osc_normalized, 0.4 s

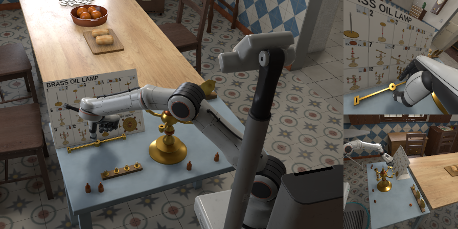R 647 480 828, 10 14 -99, 80 -59 0, 23, tips 21 35 176, 22 98 178, 9 62 105, -14 57 94, -31 55 84. Camera -686 578 1975, 75 -24 -62, -27 -96 5

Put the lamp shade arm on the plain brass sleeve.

[0.001, 0.004, -0.014, 0.000, 0.000, 0.000, 0.66, 0.000, 0.000, 0.000, 0.000, 0.000, 0.000, 0.000, 0.000, 0.000, 0.000, 0.000, 0.000, 0.000, 0.000, 0.000]
